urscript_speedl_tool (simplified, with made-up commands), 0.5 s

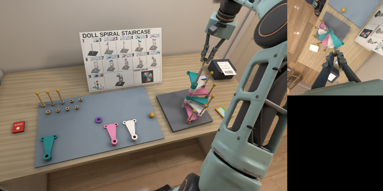R 326 488 638, 0 100 0, -90 0 44, 13. Base. Camera 770, 8 77 63, 99 -10 0

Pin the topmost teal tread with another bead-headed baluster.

speedl(in_tool([-0.001, -0.002, 0.038, 0.00, 0.00, 0.00]), a=5)
rq_move(239)
set_base([0.000, 0.000, 0.000])
